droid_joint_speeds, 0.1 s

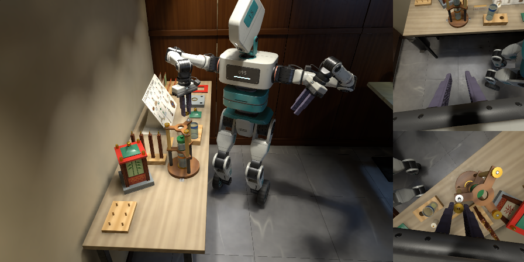R joints 115 27 -101 72 -69 98 -23, 535 -171 322, 0 0 -100, 92 -38 0, 25. L joints 111 91 -75 112 -59 97 -28, 361 349 368, 25 -43 -87, -86 -50 0, 36. Torso joints 339. Base. Camera 1631 458 1060, -73 -38 -56, -45 89 -3

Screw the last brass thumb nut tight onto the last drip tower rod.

[-0.02, -0.07, 0.00, -0.07, -0.01, -0.01, 0.00, 0.92, 0.00, 0.00, 0.00, 0.00, 0.00, 0.00, 0.00, 0.72, 0.000, 0.000, 0.000, 0.00]
